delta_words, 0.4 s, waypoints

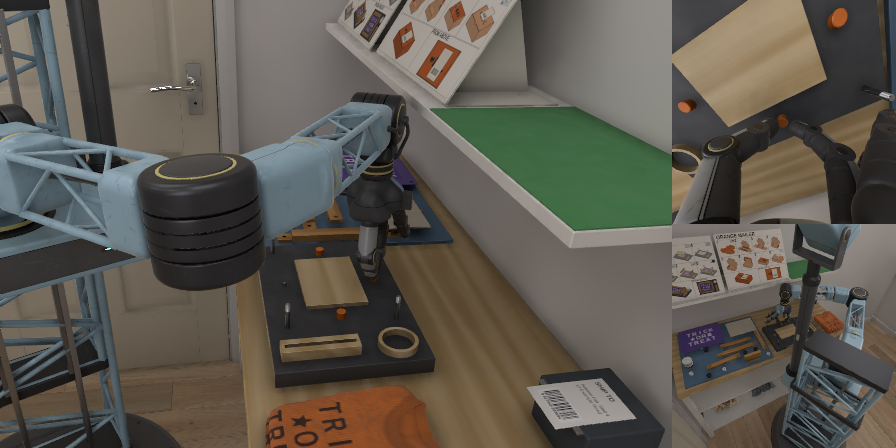R 94 555 952, 5 100 1, 32 -2 95, 12, tips 0 -19 176, 30 121 160, 0 16 178, -30 121 161. Base. Camera 621, 2 45 89, 100 -4 0

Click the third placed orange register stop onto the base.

R close 12t500508500i500504497m500490500r500504496 B500500500
